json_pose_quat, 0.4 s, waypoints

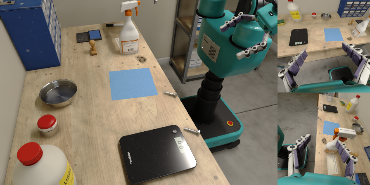R 471 -94 251, 12 79 -59, 99 -15 0, 89. L 326 386 264, 78 -19 -59, -7 -97 23, 116. Camera 776 891 615, -19 -70 -69, -96 27 0
{"right": {"position": [0.471, -0.094, 0.251], "rotation": [0.292, -0.677, -0.582, -0.342], "gripper": 0.089}, "left": {"position": [0.326, 0.386, 0.264], "rotation": [0.119, 0.893, 0.021, 0.434], "gripper": 0.116}}

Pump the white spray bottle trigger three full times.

{"right": {"position": [0.551, -0.115, 0.233], "rotation": [0.323, -0.631, -0.624, -0.329], "gripper": 0.090}}
